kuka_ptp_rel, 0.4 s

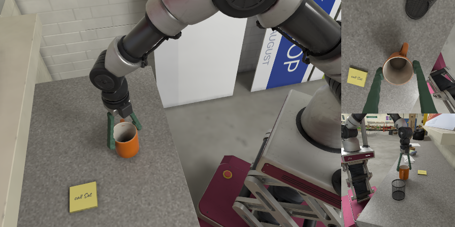R joints -35 48 -9 91 9 41 36, 544 278 868, 1 0 -100, -25 -97 0, 86. Torso joints 202. Camera 193 591 1516, 33 -55 -77, -86 -52 0

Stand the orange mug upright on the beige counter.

PTP_REL {A1 0.17, A2 0.71, A3 0.13, A4 -0.08, A5 0.10, A6 -0.64, A7 -0.14}
GRIP(76.3)
